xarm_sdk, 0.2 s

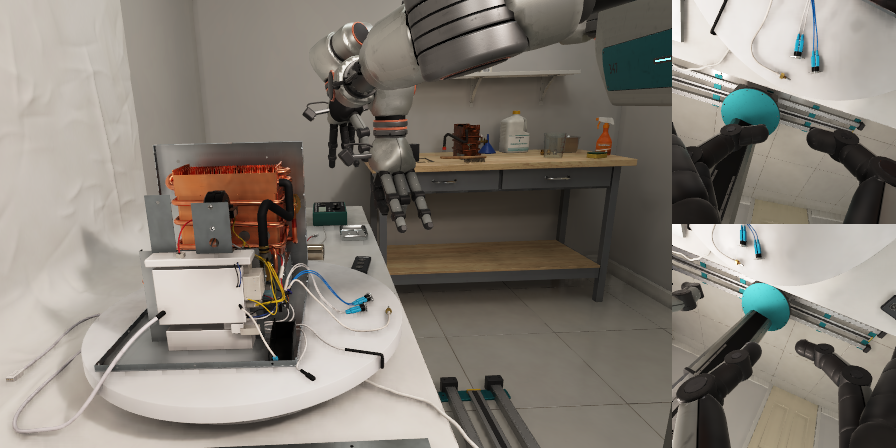R 588 -194 362, -28 19 -94, 50 -81 -31, 32, tips 0 -31 145, 23 102 129, 0 18 147, -23 102 129. L 508 2 274, -1 0 -100, 43 -90 0, 32, tips 0 29 128, 23 -103 129, 0 -21 131, -23 -103 129. Base. Camera 475 794 475, 16 -95 -26, -99 -16 -3
right.set_servo_cartesian([587.7, -194.0, 362.2, -161.9, 7.6, 34.2])
right.set_gripper_position(213)
right.move_thumb(0.0, -30.9, 145.4)
right.move_index(23.0, 102.5, 129.3)
right.move_middle(0.0, 18.4, 146.8)
right.move_ring(-23.0, 102.4, 129.3)
left.set_servo_cartesian([508.1, 1.8, 274.2, -179.8, 0.4, 25.3])
left.set_gripper_position(217)
left.move_thumb(0.0, 28.9, 128.5)
left.move_index(23.0, -102.8, 129.1)
left.move_middle(0.0, -20.9, 130.7)
left.move_ring(-23.0, -102.8, 129.1)
base.move(0.0, 0.0, 0.0)

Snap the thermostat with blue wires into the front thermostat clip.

right.set_gripper_position(131)
right.move_thumb(0.0, -22.4, 144.9)
right.move_index(23.0, 101.8, 129.2)
right.move_middle(0.0, 14.6, 145.8)
right.move_ring(-23.0, 101.8, 129.2)
left.set_servo_cartesian([519.0, -7.5, 249.4, -179.9, 0.0, 28.5])
left.set_gripper_position(180)
left.move_thumb(0.0, 24.7, 129.2)
left.move_index(23.0, -102.2, 128.6)
left.move_middle(0.0, -21.0, 130.8)
left.move_ring(-23.0, -102.2, 128.6)
base.move(0.0, -0.1, 0.0)
